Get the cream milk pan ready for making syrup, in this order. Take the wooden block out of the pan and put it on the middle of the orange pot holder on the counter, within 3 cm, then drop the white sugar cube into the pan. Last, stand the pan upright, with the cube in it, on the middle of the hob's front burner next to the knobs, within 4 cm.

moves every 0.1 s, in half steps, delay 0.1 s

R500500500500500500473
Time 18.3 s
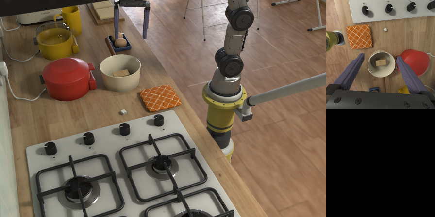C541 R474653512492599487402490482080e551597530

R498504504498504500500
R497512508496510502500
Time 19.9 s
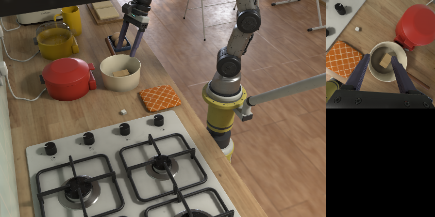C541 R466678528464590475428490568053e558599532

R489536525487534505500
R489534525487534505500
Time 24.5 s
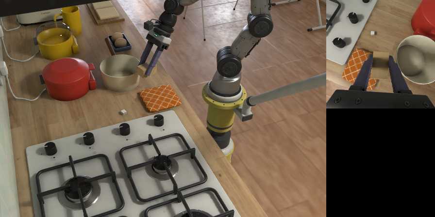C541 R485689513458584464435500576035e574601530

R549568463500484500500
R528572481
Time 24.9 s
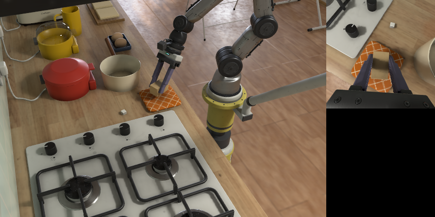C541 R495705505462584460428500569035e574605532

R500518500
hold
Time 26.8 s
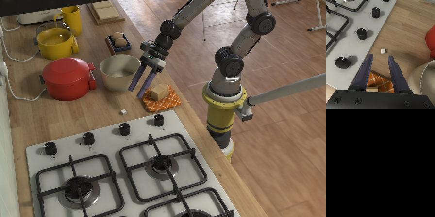C541 R472699491448573455435500576036e560610531

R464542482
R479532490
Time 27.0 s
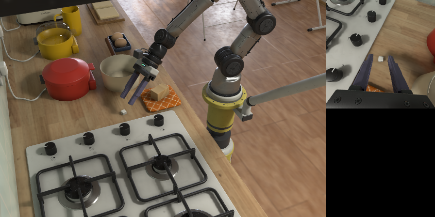C541 R467705488446571455436500577036e555614529

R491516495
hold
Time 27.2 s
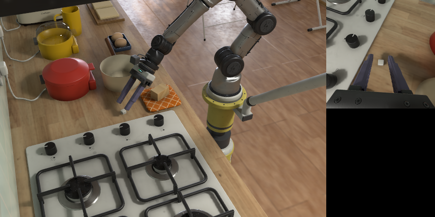C541 R465707488446571455436500577036e554616529

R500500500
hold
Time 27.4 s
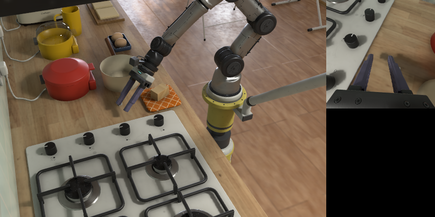C541 R465707487446571455436500577036e554616529

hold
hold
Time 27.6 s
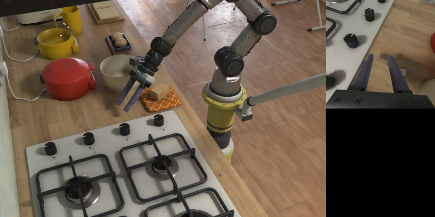C541 R465708488446571455436500577036e554616529

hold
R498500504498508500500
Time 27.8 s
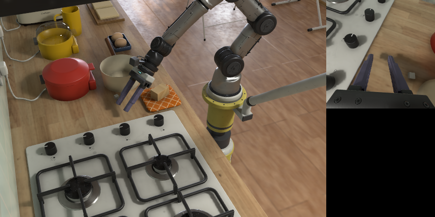C541 R465708488445571455436500577036e554616529

R495500507498516500500
R493500511500524500500
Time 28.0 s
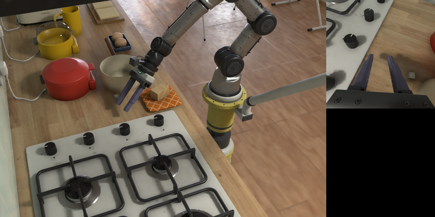C541 R465708488445571456438500579036e554616529

R490502515502532500500
R492500519500536500500
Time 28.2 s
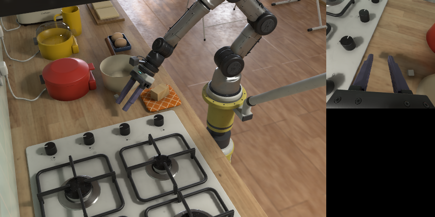C541 R464708489440571463448500585036e556617529

R492500519500536500500
R492500517500538500500
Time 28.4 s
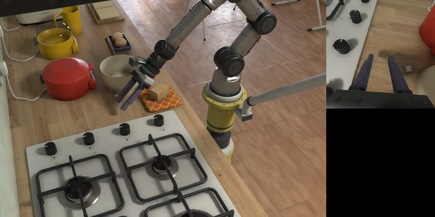C541 R463707492435571472460500592036e556617529

R492500517500538500500
R492500519500538500500
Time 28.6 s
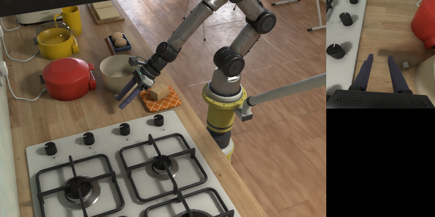C541 R462708493432571481474501597036e556617528

R492500517500538500500
R492500517500536500500
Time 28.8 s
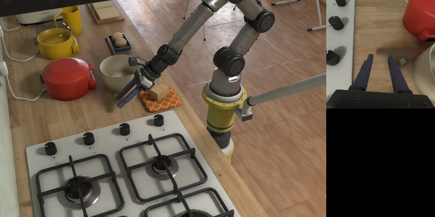C541 R461708495430571491488501599036e555617527

R494500517502536500500
R494500517502538500500
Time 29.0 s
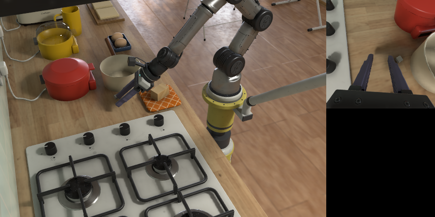C541 R460708497430571501502500600036e553617525

R494500517500538500500
R494500517500538502500
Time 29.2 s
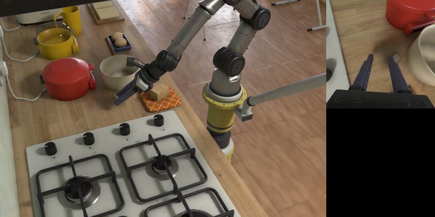C541 R460708499431571512516500599036e550617523

R496500516500538502500
R496500518500536500500
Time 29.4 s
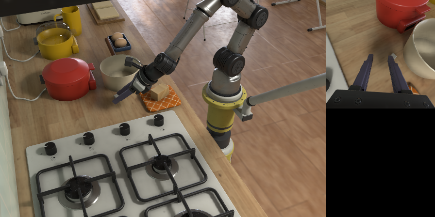C541 R459708501432571521531500595036e547618520

R496498518500536500500
R496500518500538500500
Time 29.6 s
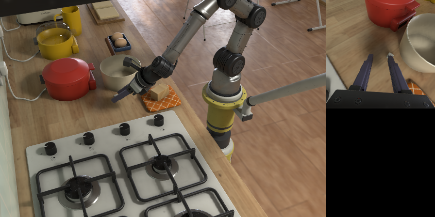C541 R459708503436571530543500590036e544618518

R496500516500538500500
R498502516500538500500
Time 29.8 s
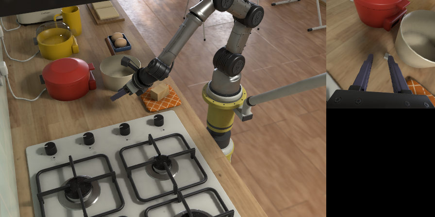C541 R458708504440571537553501585036e543619516

R498504516500536500500
R498508516500534500500
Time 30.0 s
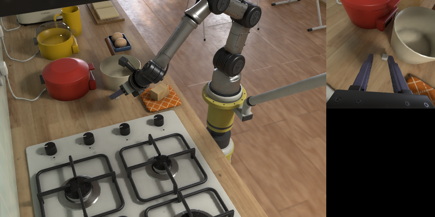C541 R458708506446571545565501576036e539620513

R498514514500530500500
R499522510502520500500
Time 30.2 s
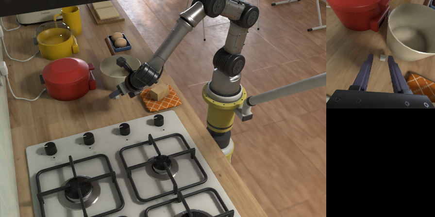C541 R458709508454571553576501565036e533622510

R500526504502510500500
R500518500
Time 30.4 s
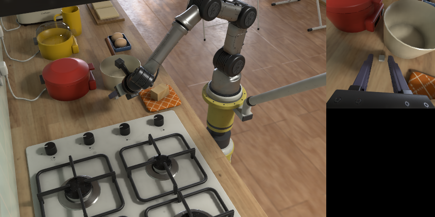C541 R458712509458571557580500560036e531624508

R500506500
hold
